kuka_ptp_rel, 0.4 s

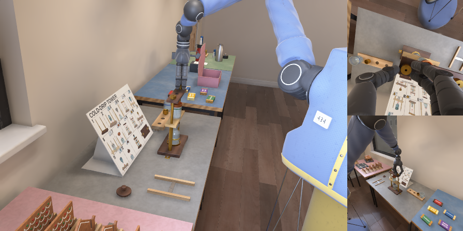R joints 24 138 -36 126 -61 31 48, 341 -693 308, -1 0 -100, 48 88 0, 27, tips 0 -26 177, 15 24 178, -15 24 178. Torso joints 555. Base. Camera 1035 493 744, -45 -80 -40, -88 47 6

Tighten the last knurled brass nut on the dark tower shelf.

PTP_REL {A1 -1.98, A2 2.16, A3 -0.97, A4 0.34, A5 4.26, A6 0.15, A7 -40.81}
GRIP(27.4)
